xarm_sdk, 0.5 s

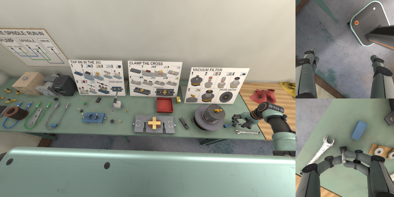R 380 -653 891, 1 0 -100, 71 70 0, 0, tips 0 -11 129, 12 8 131, -12 4 129. L 108 329 832, 0 0 -100, -64 -77 0, 126, tips 0 75 145, 12 -74 147, -12 -74 147. Base. Camera 121 1 1609, 54 2 -84, 3 -100 0
right.set_servo_cartesian([379.7, -652.6, 891.3, 179.9, 0.3, 134.4])
right.set_gripper_position(1)
right.move_thumb(0.0, -11.3, 128.7)
right.move_index(11.5, 7.5, 130.5)
right.move_middle(-11.5, 4.3, 128.6)
left.set_servo_cartesian([108.4, 329.4, 832.5, 180.0, 0.0, -40.0])
left.set_gripper_position(850)
left.move_thumb(0.0, 75.1, 145.5)
left.move_index(11.5, -74.1, 146.5)
left.move_middle(-11.5, -74.1, 146.5)
base.move(0.0, 0.0, 0.0)

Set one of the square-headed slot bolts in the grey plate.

right.set_servo_cartesian([380.3, -653.0, 899.4, 179.9, 0.3, 134.5])
right.set_gripper_position(0)
right.move_thumb(0.0, -10.3, 128.7)
right.move_index(11.5, 4.5, 129.5)
right.move_middle(-11.5, 5.3, 129.6)
left.set_servo_cartesian([108.3, 329.4, 832.5, 179.9, 0.0, -40.0])
base.move(0.0, 0.1, 0.0)
